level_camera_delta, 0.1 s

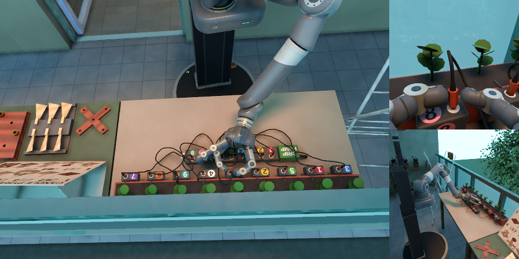R 68 901 238, -33 17 -93, -94 -1 33, 14, tips 0 -20 158, 30 121 160, 0 18 160, -30 122 160. Base. Camera 1009, -6 91 41, 100 7 0

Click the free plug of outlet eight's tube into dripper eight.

R497493500502501499503t500497500i500504496m500501500r500512488 B500500500
